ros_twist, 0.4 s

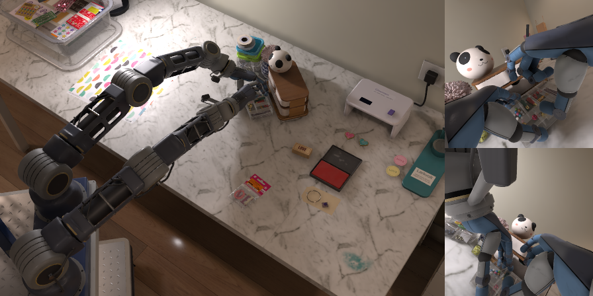R 853 435 56, 46 54 -71, 72 23 65, 33, tips 13 8 92, 13 71 93, 5 37 62, -9 34 56. L 858 456 17, 21 -47 -86, -97 1 -24, 70, tips 24 -3 105, 19 -85 106, 2 -85 105, -11 -83 102. Camera 661 -829 1465, 3 60 -80, 99 -13 -6

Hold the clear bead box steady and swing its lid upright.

right_twist: {linear: {x: -0.026, y: -0.018, z: -0.045}, angular: {x: 0.06, y: -0.36, z: -0.12}}
right_gripper: {position: 0.034}
right_thumb: {thumb_x: 0.000, thumb_y: 0.000, thumb_z: 0.000}
right_index: {index_x: 0.000, index_y: 0.000, index_z: 0.000}
right_middle: {middle_x: 0.000, middle_y: 0.000, middle_z: 0.000}
right_ring: {ring_x: 0.000, ring_y: 0.000, ring_z: 0.000}
left_twist: {linear: {x: 0.000, y: 0.000, z: 0.000}, angular: {x: 0.00, y: 0.00, z: 0.00}}
left_gripper: {position: 0.055}
left_thumb: {thumb_x: 0.000, thumb_y: 0.000, thumb_z: 0.000}
left_index: {index_x: 0.000, index_y: 0.000, index_z: 0.000}
left_middle: {middle_x: 0.000, middle_y: 0.000, middle_z: 0.000}
left_ring: {ring_x: 0.000, ring_y: 0.000, ring_z: 0.000}
